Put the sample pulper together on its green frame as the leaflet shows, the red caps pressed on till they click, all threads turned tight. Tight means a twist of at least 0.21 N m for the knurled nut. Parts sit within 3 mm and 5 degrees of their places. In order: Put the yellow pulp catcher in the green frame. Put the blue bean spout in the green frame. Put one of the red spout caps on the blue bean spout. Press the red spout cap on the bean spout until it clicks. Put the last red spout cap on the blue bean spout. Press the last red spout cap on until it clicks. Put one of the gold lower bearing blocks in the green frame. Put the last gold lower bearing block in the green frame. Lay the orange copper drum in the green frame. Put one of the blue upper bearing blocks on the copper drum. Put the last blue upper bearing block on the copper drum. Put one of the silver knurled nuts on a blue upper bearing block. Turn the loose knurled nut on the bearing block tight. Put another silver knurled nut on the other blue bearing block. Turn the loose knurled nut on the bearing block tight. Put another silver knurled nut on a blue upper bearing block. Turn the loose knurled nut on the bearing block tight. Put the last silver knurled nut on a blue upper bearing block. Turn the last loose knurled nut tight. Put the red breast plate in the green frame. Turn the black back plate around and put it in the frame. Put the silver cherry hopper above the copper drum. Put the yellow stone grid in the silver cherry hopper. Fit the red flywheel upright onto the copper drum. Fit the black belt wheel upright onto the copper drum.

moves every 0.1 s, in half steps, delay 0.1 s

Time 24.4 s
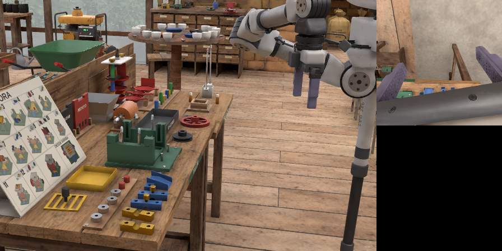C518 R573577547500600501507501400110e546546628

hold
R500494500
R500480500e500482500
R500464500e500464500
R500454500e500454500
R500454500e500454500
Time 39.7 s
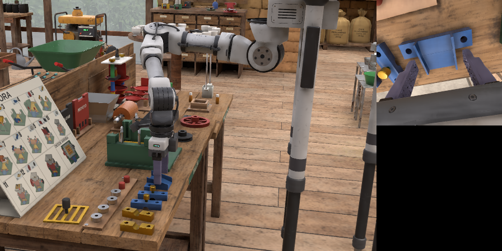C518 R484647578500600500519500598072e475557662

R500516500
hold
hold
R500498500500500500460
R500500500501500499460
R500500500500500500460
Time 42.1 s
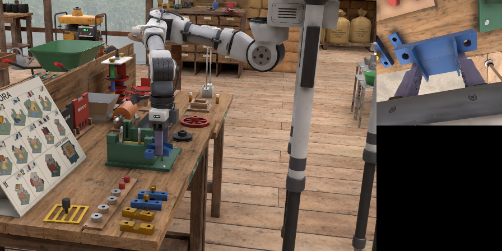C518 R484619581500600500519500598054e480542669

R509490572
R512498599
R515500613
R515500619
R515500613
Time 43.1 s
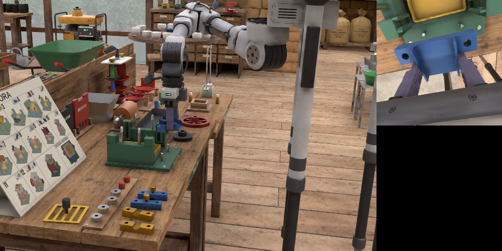C518 R490625626501600500519500598054e509544711

R500570506
R501548501
R501522501
R500506500
hold
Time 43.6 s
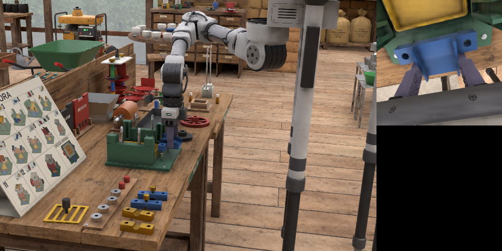C518 R490637627501600501519499598054e507549710

hold
R499504499500500503500
R499508499499502504500
R500512500
R500516500
R500526500
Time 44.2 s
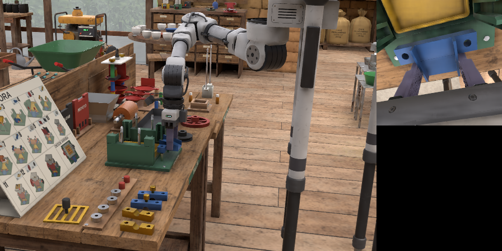C518 R490639627500600500520500598054e507551710

R500532500
R500530500
R500522500
R500512500
hold
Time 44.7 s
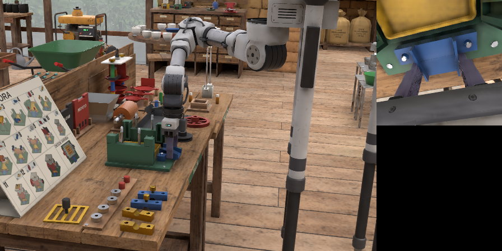C518 R490646627500600500520500598054e505555710

R500502500501500501500
hold
hold
R500502500500500500513
hold
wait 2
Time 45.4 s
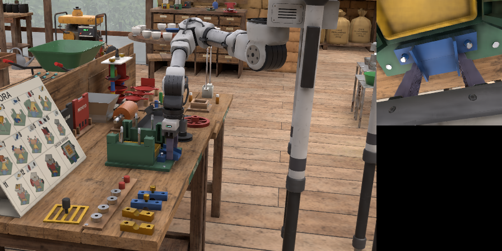C518 R490646627499600500520500598054e505555710

hold
hold
R501496501
R500474500
R499446499
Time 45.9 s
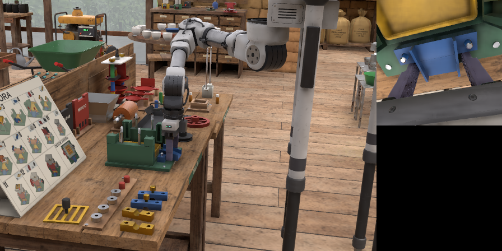C518 R490645627499600500520500598067e506554710

R493414487500506500500
R485394470500514500466
R468404441500528500500
R451426414499544499500
R441452396499552499500
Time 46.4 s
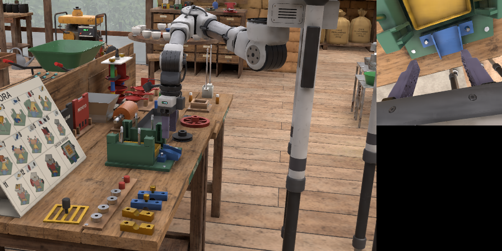C518 R485622618499600500535500594067e499542701

R437472389499556499500
R435490387499558499500
R435502387499558499500
R435514387500556500500
R437526391499554501500
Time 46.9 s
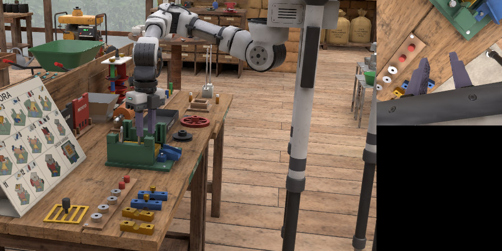C518 R466618585501600501581499559033e481541671

R444548404499548501500e463540405
R455566424499540501500
R472566457499524501500
R489550486
R496528499
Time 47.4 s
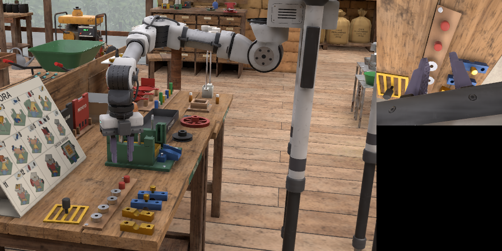C518 R456632568500600500595500532033e474551653

R500510500500500500500
R500502500
hold
R500502503
R500518500
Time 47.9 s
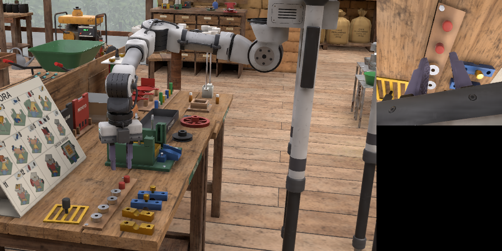C518 R456633568500600500595500532033e474552653

R501536499
R503550497
R501554499
R500542500
R500528500
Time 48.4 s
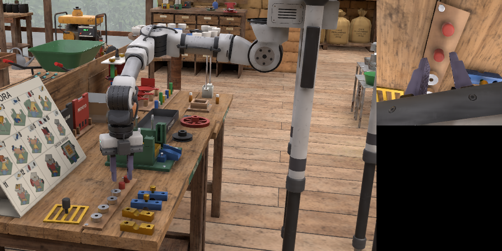C518 R457644567500600500595500532033e473558651

R500512500
hold
hold
R500500500500500500468
hold
hold
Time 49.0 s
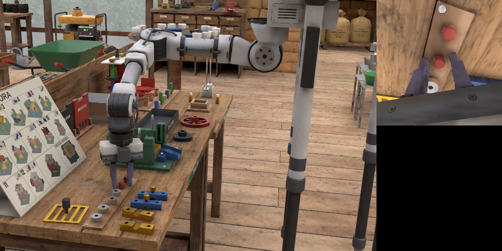C518 R456647567500600500595500532033e473559651

hold
hold
hold
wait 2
R500478500
R500452503
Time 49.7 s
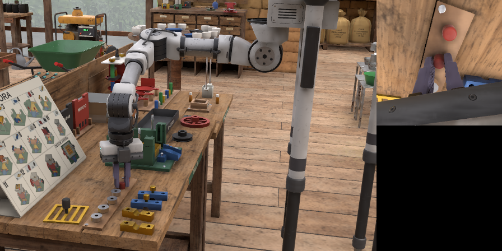C518 R457645567500600500595500532017e473558651

R500420508500502500500
R504400518500504500500
R513398540500510500500
R522408563500514500500
R531428584501518499500
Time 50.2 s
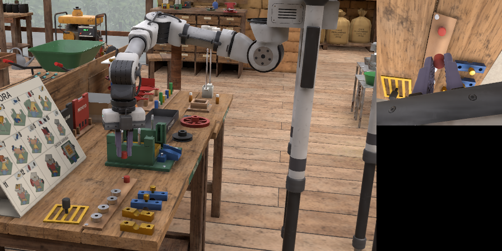C518 R460618578499600500597501524017e477543662

R537450598501522499500
R542470607501522499500
R543484611500522497500e559480604
R545496612500524497500e566490603
R546506611501524499500e573492599
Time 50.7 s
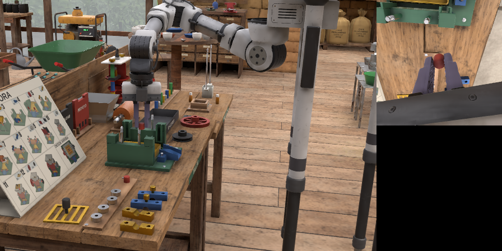C518 R472613608500600500600500503017e492535690

R548514610501522499500
R548522607500522500500
R546538603501522499500
R544554591501518499500e575500558
R533562563501512499500e546446511
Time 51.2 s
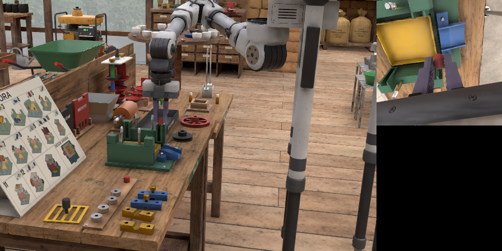C518 R483621632501600500599500485017e515534712

R521564536500508500500e508380442
R511558523e487388423
R503540514499502499500e484452454
R500520506e492492486
hold
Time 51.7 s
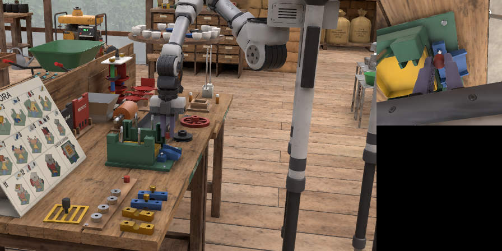C518 R486634639501600500598499481017e514516700

hold
hold
hold
R500506500500490500500e497520514
R501510499501482501500e495538524
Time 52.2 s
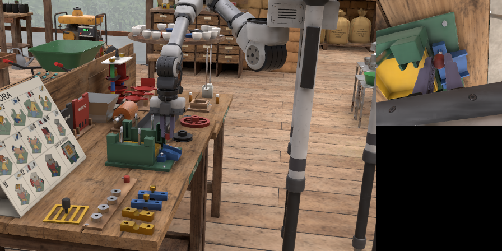C518 R486634639501600500599499484017e514517702

R501510499501482501500e495538521
R501510499500486500500e495528515
R501506499500492500500e497516508
hold
hold
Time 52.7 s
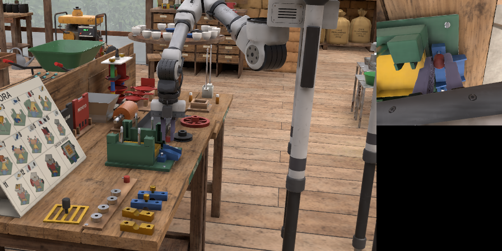C518 R487636638501600500600499494017e513524705

hold
R500504500e500512506
R500508500e498526513
R499512501e497530514
R497516500e496530513
R500518500e496534513
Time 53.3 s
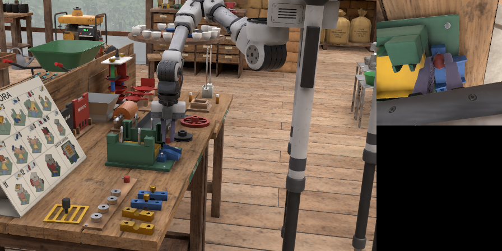C518 R486638638501600500600499494017e512530708

R500516500e497530511
R500512500e497520506
hold
hold
R500502500500498500510
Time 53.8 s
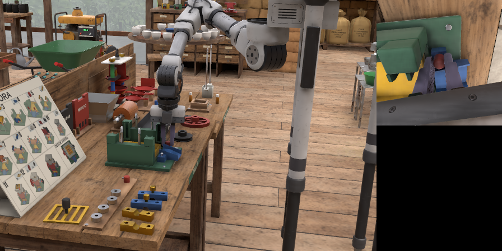C518 R486641638501600501600499494017e512534709

R500502500500498500508
hold
hold
hold
hold
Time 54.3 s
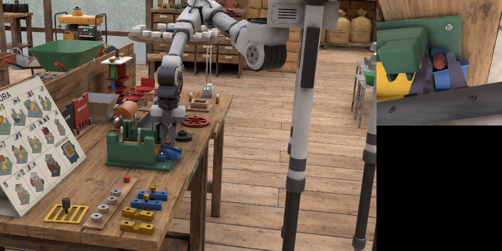C518 R486641638501600501600499495025e512534709

R501498499
R500490500e506502506
R500484500e511504512
R501482501e514510514
R500482500e513510513
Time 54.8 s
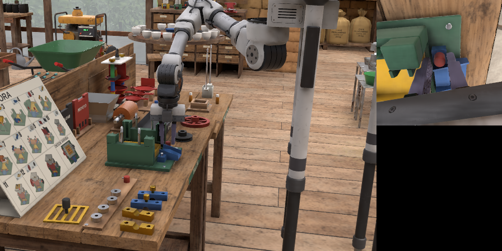C518 R487639638501600501600499495025e514535711

R500488500e508506509
hold
R500500500
R500500500501500501475
Re501508504
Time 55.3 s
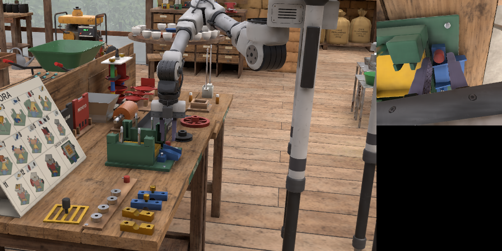C518 R487636638501600501600499495025e515536712

R500498500
Re503510506
hold
hold
hold
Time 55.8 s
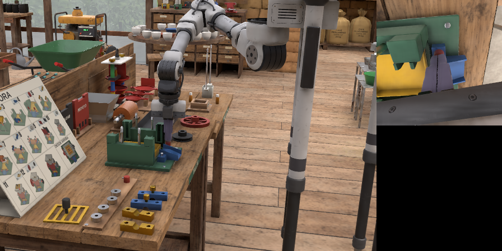C518 R487636638500600501600500495000e515538713

R499502501e503514509
R499504501e504524513
R500514500
R501522499
R500524500
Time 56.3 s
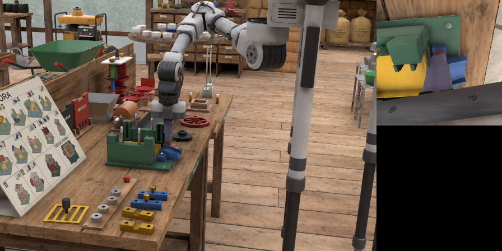C518 R487638638500600501600500495000e515542714

R500530500
R500532500499502499500
hold
hold
R500512500
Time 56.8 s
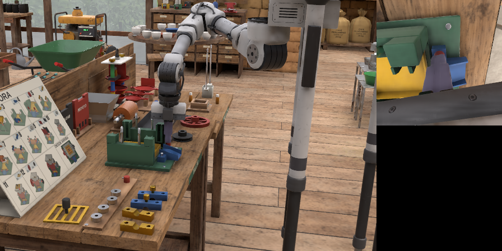C518 R487638638499600501600501495000e515542714

R500490500
R500466497499498499500
R497444491500492500532
R486430469500472500500
R474426444500448500500
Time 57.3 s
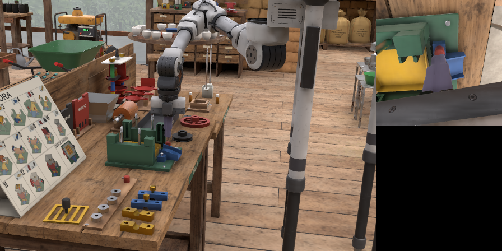C518 R486630637500600501600500500000e516536713

R464440429500432500500
R463460422500426500500
R462476417500422500500
R460488416500422500500
R462496417500422500500
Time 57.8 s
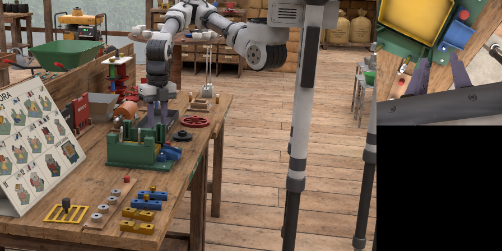C518 R476617617500600501579499562032e498535698

R462500417499422501500
R462504417499422501500
R462510417499422501500
R462518417500420500500
R462528420500422500500
